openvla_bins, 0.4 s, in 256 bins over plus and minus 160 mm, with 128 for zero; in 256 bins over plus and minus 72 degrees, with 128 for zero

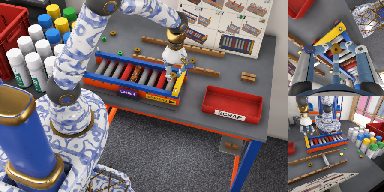R 115 -85 1328, 0 67 75, -100 5 -4, 24, tips 0 -20 146, 18 10 146, -17 10 146. Base. Camera 1077, -1 -66 -75

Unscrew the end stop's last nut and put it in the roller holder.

107 82 192 128 156 160 16 128 129 128 127 128 128 129 127 128 128 128 128
